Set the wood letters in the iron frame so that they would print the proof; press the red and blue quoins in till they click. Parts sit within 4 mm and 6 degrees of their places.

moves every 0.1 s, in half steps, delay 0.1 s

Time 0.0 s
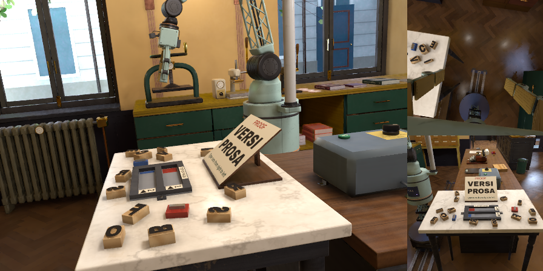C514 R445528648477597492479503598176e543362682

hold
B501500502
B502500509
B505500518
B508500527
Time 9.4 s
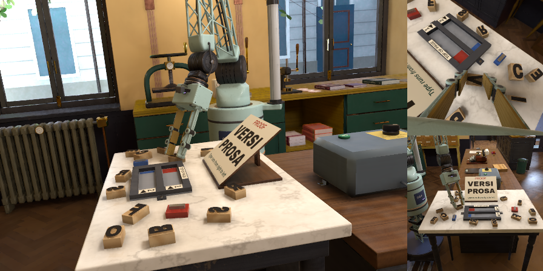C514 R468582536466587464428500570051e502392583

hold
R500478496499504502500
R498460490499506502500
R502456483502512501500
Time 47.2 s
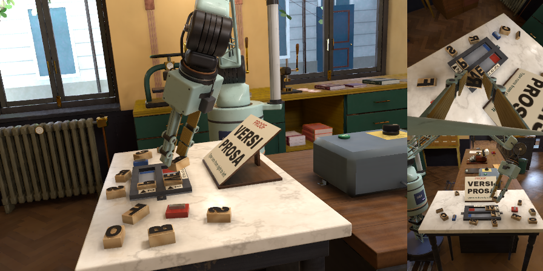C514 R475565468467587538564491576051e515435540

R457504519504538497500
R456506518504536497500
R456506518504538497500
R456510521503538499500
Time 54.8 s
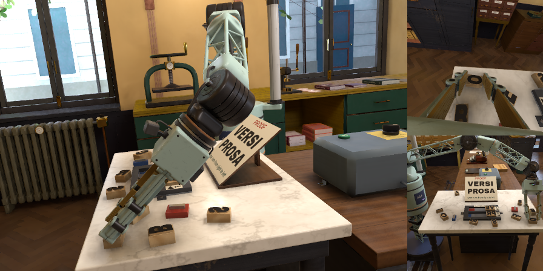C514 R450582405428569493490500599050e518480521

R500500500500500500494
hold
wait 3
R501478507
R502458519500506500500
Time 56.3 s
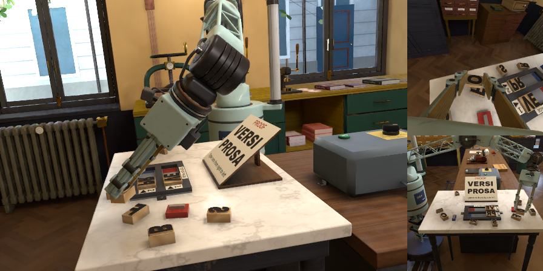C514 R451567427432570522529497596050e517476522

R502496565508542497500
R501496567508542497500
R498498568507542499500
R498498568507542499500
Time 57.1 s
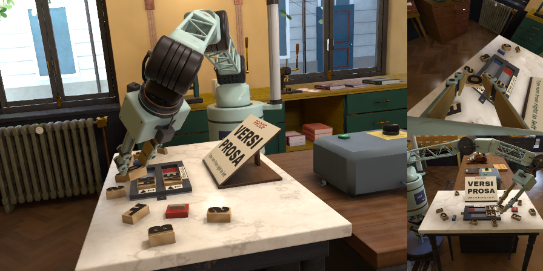C514 R450565456458570558576492564050e504485521

R498508572505542494500
R497512574503542493500
R497514574503540495500
R498516572501538494500
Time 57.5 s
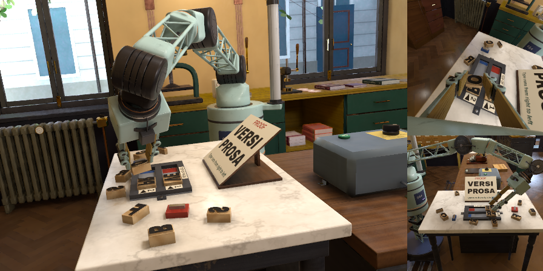C514 R450567471478569569591489539050e494481524

R499522557500528496500
R499522539500518496500
R501518521
R500512509
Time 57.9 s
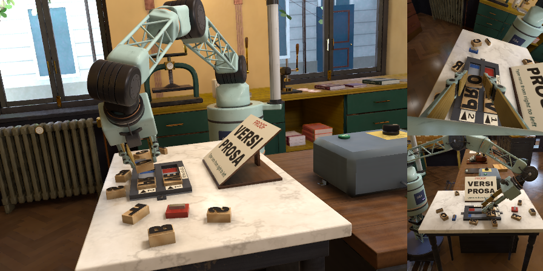C514 R450571483495569573597486520050e485473528

hold
hold
hold
R500510500
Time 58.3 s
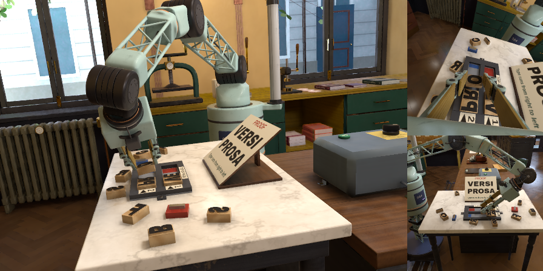C514 R450573484496569573597486519050e485473529

R500520500
R500526500
R499522497
R497516496499500502500
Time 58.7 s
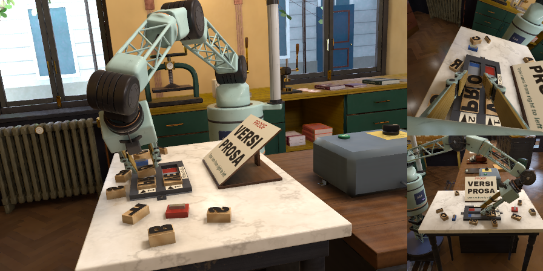C514 R450576484496568573597486519050e485475528

R496512498498500504500
R501514498496500513500
R506516496496500522500
R506512496495500520500
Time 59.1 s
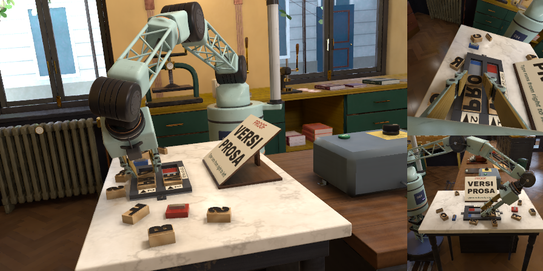C514 R449580484493569572598490519050e486476528

R503506499497500510510
R502502501499502502508
hold
hold
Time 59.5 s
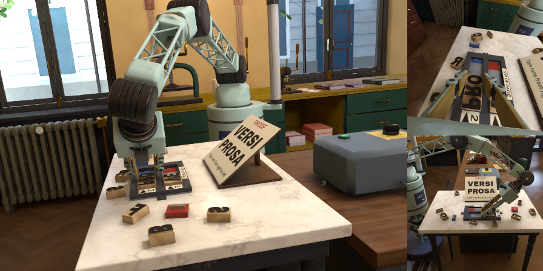C514 R451581484486569571598500519055e490473527

hold
hold
hold
hold
R500480500
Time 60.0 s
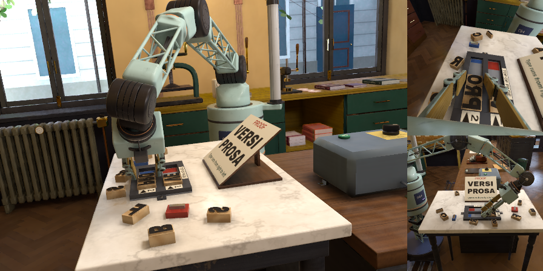C514 R451582484486569571598500519059e489473527

R497458501500498500510
R494442504500486500500
R489444508500474500500
R489454510500468500500
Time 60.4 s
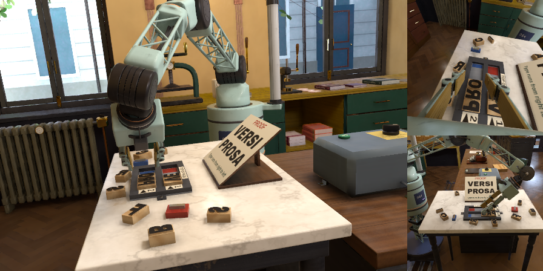C514 R449573484482569570597500525069e491467529

R485468513500464500500
R485480513500464500500
R485484513499464502500
R483488512499462502500
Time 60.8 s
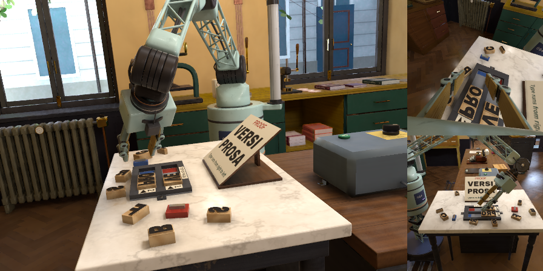C514 R445566487463569562585500552069e499449535

R485490513500462500500
R484492515500464500500
R481494515497464501500
R480498515498464499500
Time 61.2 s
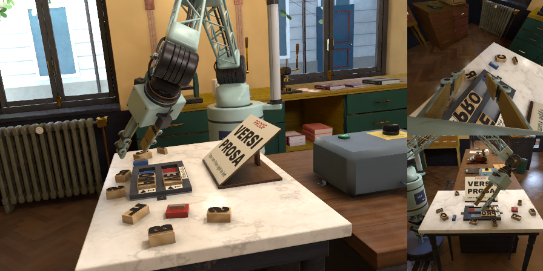C514 R441564491447569549568500573069e504435542

R481500515498464499500
R480502515498464499500
R481502517498464499500
R481506517500464500500
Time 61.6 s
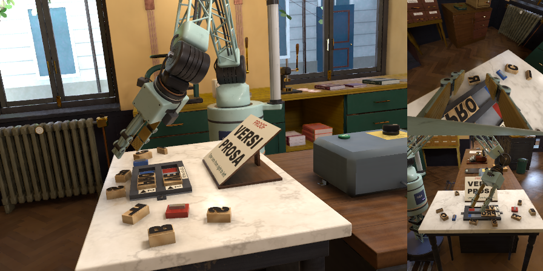C514 R437565494436569533546500589069e506424549

R479510516500464500500
R477514516498466499500
R478518518499470497500
R482522514499478497500
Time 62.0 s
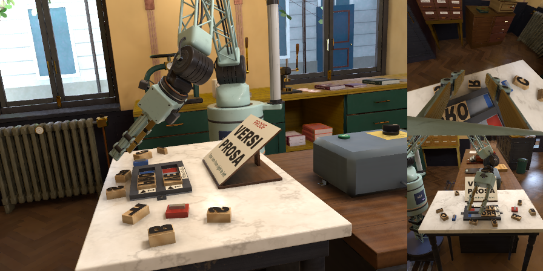C514 R432568498429569515522500598069e506416556

R487524509501488498500
R491520505
R497512501
R500504500
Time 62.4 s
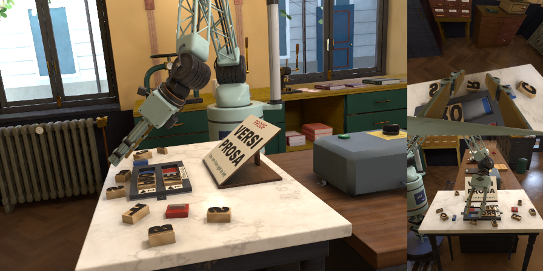C514 R430572499429569512516500599069e504417556

hold
hold
hold
R500516500
R502530501500498500500
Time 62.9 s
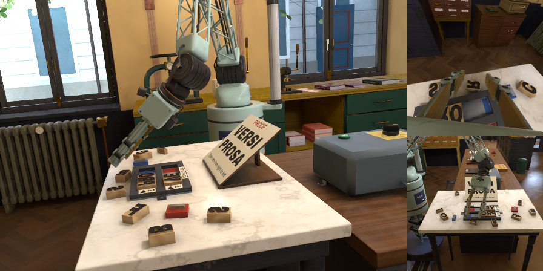C514 R430572499429570512516500599069e504417555

R501538498500496500500
R502536501
R500530500
R500522500
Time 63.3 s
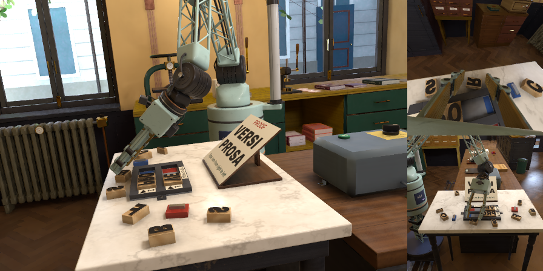C514 R430579499429569511515500599069e503421552

R500510500
hold
hold
R500498500500500500477
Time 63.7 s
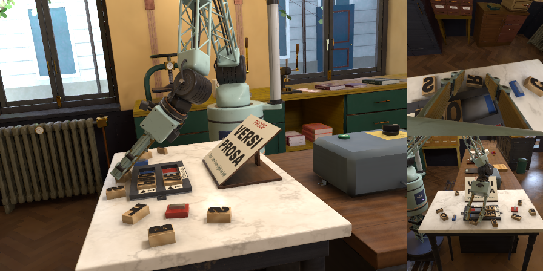C514 R430582499429570511515500599069e503423550

hold
hold
hold
hold
hold
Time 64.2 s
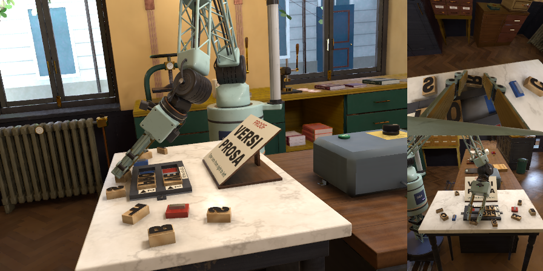C514 R430582499429569511515500599051e503423551

hold
R500500500500500500494
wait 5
R500480500
R502458501500502500500
R512440497500512500500
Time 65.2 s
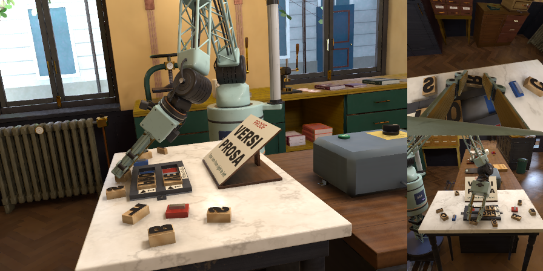C514 R430581499429569511515500599050e503422551

R522440491503524499500
R530452488504534500500
R535468488506538501500
R536482486506538501500
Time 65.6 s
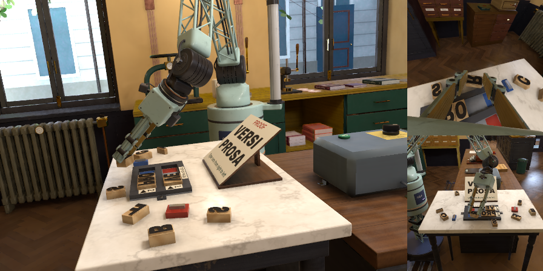C514 R435569497432570521529499596050e506419554

R536488486507538499500
R535492488505538498500
R535496488504538497500
R537498489503538499500
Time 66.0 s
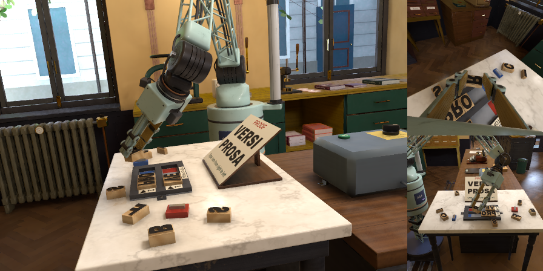C514 R442565495442570542554495584050e507428547

R536500491505538498500
R536502491505538498500
R535504488504538495500
R537506489504538495500
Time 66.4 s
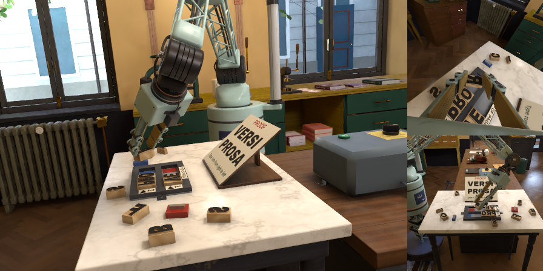C514 R450564492457570557575493566050e504438540

R536508491504538495500
R535510492504538495500
R537514493503538495500
R537518491502538496500
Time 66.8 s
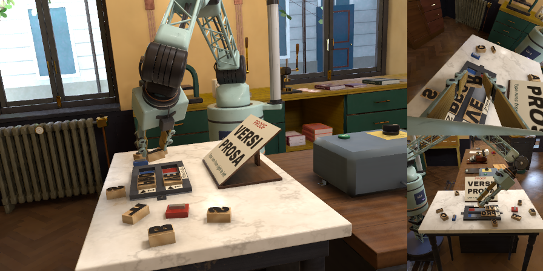C514 R458565490476569568590489543050e500450534

R539524492502534496500
R532528493502524496500
R524530496502514496500
R512522497
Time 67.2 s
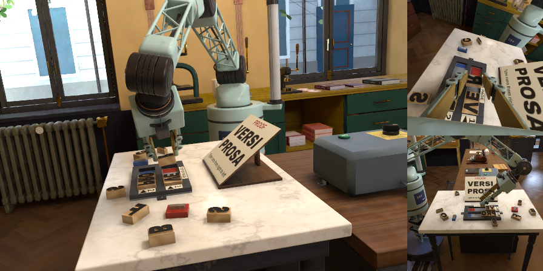C514 R466569488493569572597487522050e496459531

R504514500
R502506501498502499500
R500502500
hold
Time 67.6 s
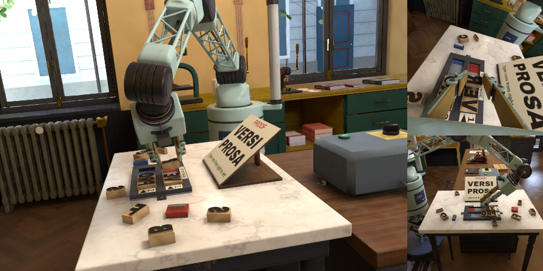C514 R468573488496569573597486519050e495462530

hold
R500510500
R500520500502500501500
R500524500
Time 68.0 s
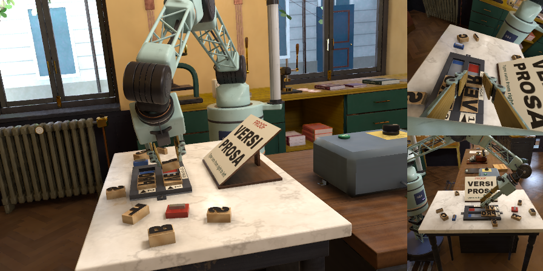C514 R468573488496569572597486519050e495462530

R500522500
R498516499
R497512496498500504500
R500512496496500513500
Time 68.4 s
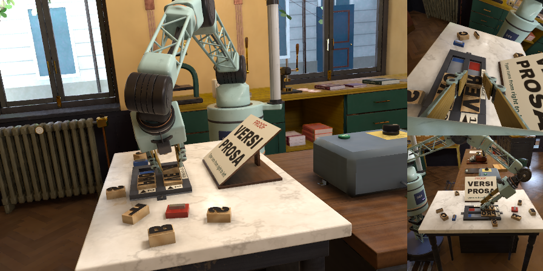C514 R467578488496568573597486518050e495466529

R506516496496498522500
R505512498497498521500
R505508498497500510510
R502502501499502502508
